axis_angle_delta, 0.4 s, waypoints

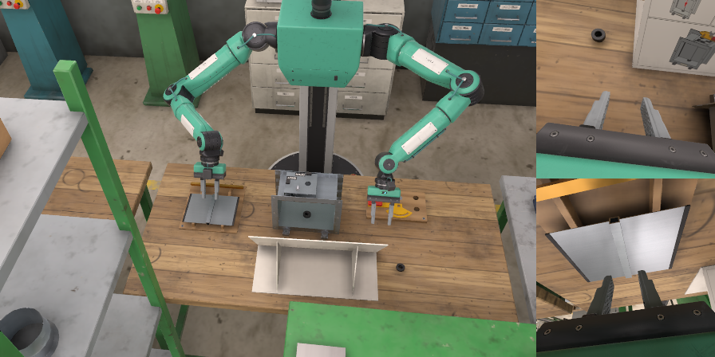R 657 -362 91, 50 0 -86, 1 100 0, 36. L 702 263 71, 62 0 -78, -4 -100 -3, 46. Base. Camera 1870 55 1579, -66 -11 -75, -12 99 -4

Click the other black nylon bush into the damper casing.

right position: 0.0 0.0 0.0
left position: 14.1 7.2 -1.1; rotation: 0.00 0.88 -0.48 15.3
base: 0.0 0.0 0.0
